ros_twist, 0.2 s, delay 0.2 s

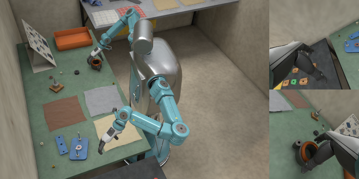R 312 -503 63, 0 0 -100, 99 17 0, 96, tips 15 -12 123, 21 106 124, 4 107 125. L 400 430 282, 0 0 -100, -88 -47 0, 96, tips 15 12 123, 21 -106 124, 4 -106 125. Base. Camera 511 1161 1512, -21 -65 -73, -96 28 3

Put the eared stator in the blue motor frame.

right_twist: {linear: {x: 0.001, y: -0.001, z: -0.025}, angular: {x: 0.00, y: 0.00, z: 0.00}}
right_gripper: {position: 0.096}
right_thumb: {thumb_x: 0.000, thumb_y: 0.000, thumb_z: 0.000}
right_index: {index_x: 0.000, index_y: 0.000, index_z: 0.000}
right_middle: {middle_x: 0.000, middle_y: 0.000, middle_z: 0.000}
left_twist: {linear: {x: 0.000, y: 0.000, z: 0.000}, angular: {x: 0.00, y: 0.00, z: 0.00}}
left_gripper: {position: 0.096}
left_thumb: {thumb_x: 0.000, thumb_y: 0.000, thumb_z: 0.000}
left_index: {index_x: 0.000, index_y: 0.000, index_z: 0.000}
left_middle: {middle_x: 0.000, middle_y: 0.000, middle_z: 0.000}
cmd_vel: {linear: {x: 0.000, y: 0.000}, angular: {z: 0.00}}
